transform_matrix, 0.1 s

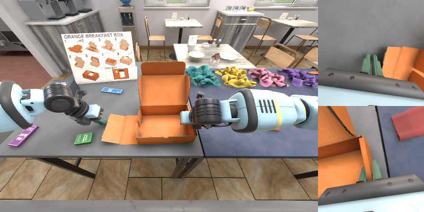R 503 -140 22, 45 2 -89, 3 -100 0, 9. L 497 274 20, 20 -20 -96, -2 -98 20, 7. Base. Head 0 48. Camera 210 0 454, 67 0 -74, 0 -100 0
right matrix: 0.892 0.030 0.452 0.503 0.026 -1.000 0.017 -0.140 0.452 -0.003 -0.892 0.022; gripper: 0.009
left matrix: 0.979 -0.022 0.202 0.497 0.019 -0.980 -0.200 0.274 0.203 0.200 -0.959 0.020; gripper: 0.007
base: 0.000 0.000 0.000
head: 0.001 0.837

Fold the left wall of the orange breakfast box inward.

right matrix: 0.884 0.031 0.466 0.503 0.026 -1.000 0.016 -0.139 0.466 -0.002 -0.885 0.020; gripper: 0.008
left matrix: 0.979 -0.020 0.201 0.498 0.021 -0.979 -0.202 0.274 0.201 0.202 -0.958 0.020; gripper: 0.009
head: 0.003 0.835
